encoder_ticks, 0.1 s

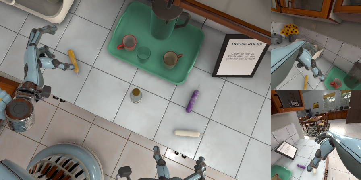R joints 54 128 6 134 -100 89 -34, 532 -327 335, 69 27 -68, 32 -95 -5, 108, tips 16 23 126, 25 155 127, 7 155 127, -11 156 122, -28 156 103. L joints 148 74 -87 129 68 -108 161, 601 150 334, 67 -36 -65, -47 -88 0, 108, tips 16 -23 126, 26 -155 127, 7 -155 127, -10 -63 76, -20 -60 67. Torso joints 121. Camera 534 -173 1049, 12 8 -99, 56 -83 0
2664,3504,2111,3571,913,3062,1660,108,16,23,126,25,155,127,7,155,127,-11,156,122,-28,156,103,3733,2884,1063,3520,2821,820,3880,108,16,-23,126,26,-155,127,7,-155,127,-10,-63,76,-20,-60,67,121

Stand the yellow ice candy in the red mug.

2662,3504,2112,3571,912,3061,1660,108,16,23,126,25,155,127,7,155,127,-11,156,122,-28,156,103,3730,2892,1062,3529,2813,828,3863,97,16,-33,127,26,-143,127,7,-143,127,-9,-63,72,-20,-60,63,121
